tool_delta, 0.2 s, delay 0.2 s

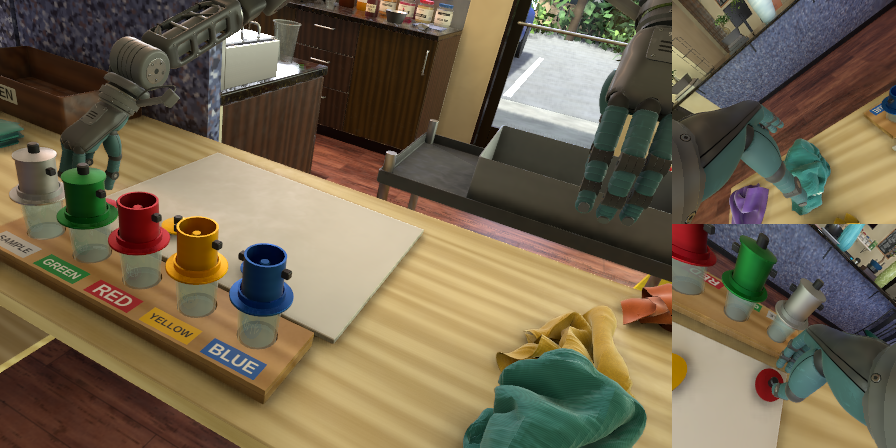R -352 414 761, 0 100 0, -59 0 -81, 25, tips 15 27 125, 24 66 125, 6 67 125, -10 40 66. L 267 148 414, 0 100 0, 45 0 89, 96, tips 15 12 123, 21 -106 124, 4 -106 125, -13 -107 122. Camera 471, 8 49 87, 99 -15 0

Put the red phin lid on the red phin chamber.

R502497510500500500499t499500500i500501500m500500500r500500500 L500500500
